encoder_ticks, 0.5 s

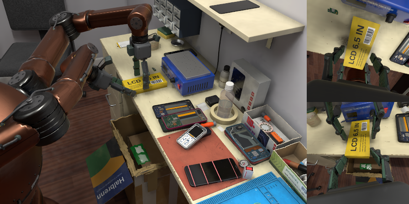R joints 145 -23 -70 59 -115 59 66, 315 564 21, 38 64 -67, 87 -49 2, 89. L joints -52 78 83 101 -81 103 37, 364 619 43, 0 0 -100, 71 -70 0, 96. Torso joints 86. Camera 792 -261 722, -30 71 -64, 92 39 0
3698,1781,1247,2716,735,2716,2797,89,1455,2936,2995,3201,1131,3218,2466,96,86

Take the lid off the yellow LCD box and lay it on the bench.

3698,1781,1247,2715,735,2716,2797,86,1457,2930,2988,3208,1127,3208,2466,77,86
